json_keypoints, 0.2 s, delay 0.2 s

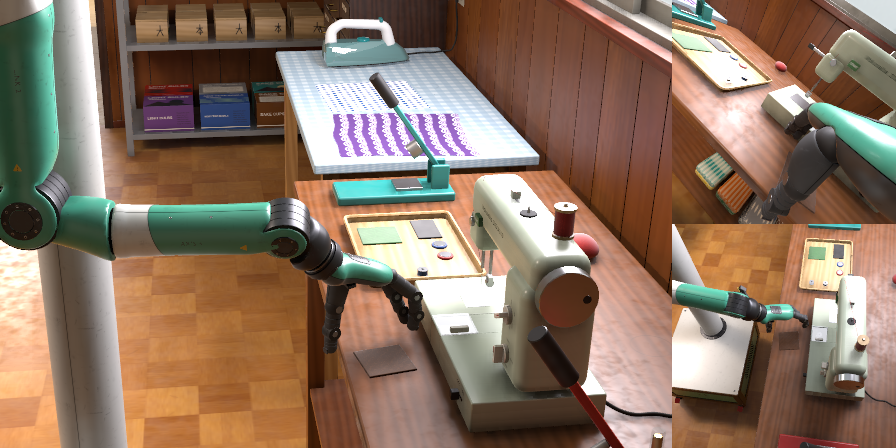R 62 478 32, -4 12 -99, -29 95 13, 119, tips 21 -12 152, 30 128 154, 6 130 154. Camera 1519 217 863, -91 13 -40, 14 99 1
{"arm": {"points": [66.9, 463.8, 151.2, 82.6, 412.3, 23.5, 42.1, 544.1, 40.9], "thumb": [21.4, -11.8, 152.3], "index": [29.9, 128.2, 153.9], "middle": [5.8, 130.0, 154.5]}}

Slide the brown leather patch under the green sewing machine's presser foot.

{"arm": {"points": [89.4, 465.4, 144.5, 103.5, 412.6, 17.0, 68.1, 546.0, 33.6], "thumb": [21.3, -12.3, 152.0], "index": [29.9, 128.1, 153.7], "middle": [5.8, 128.3, 154.5]}}
